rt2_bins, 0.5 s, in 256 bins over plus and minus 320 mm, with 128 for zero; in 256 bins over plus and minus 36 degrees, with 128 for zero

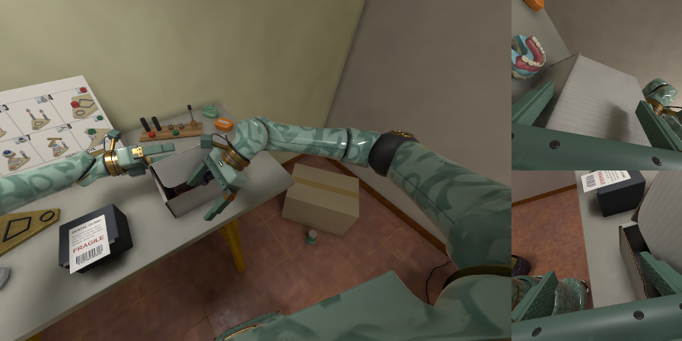R 432 22 111, -19 77 -62, 97 23 -1, 109. L 601 79 130, 9 -99 -13, -58 -16 80, 110. Base. Camera 140 -25 519, 62 -21 -76, -32 -95 0

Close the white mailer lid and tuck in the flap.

0 129 128 128 128 128 128 0 126 127 127 133 111 128 1 128 128 128
